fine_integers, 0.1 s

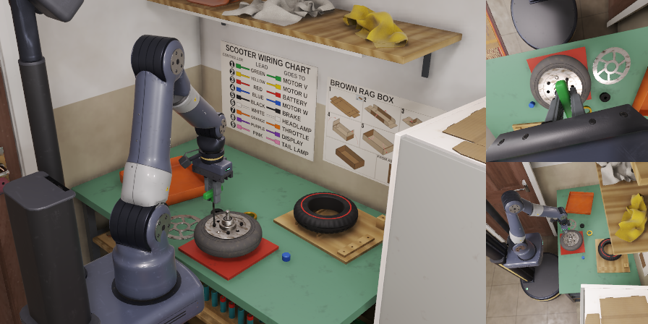R 391 130 182, 0 0 -100, -11 99 0, 15. Base. Camera -595 -1011 1060, 62 64 -45, 72 -70 -1
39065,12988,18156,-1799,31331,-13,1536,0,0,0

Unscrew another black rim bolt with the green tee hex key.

39052,12956,18751,772,31328,-32,0,17,-6,-2
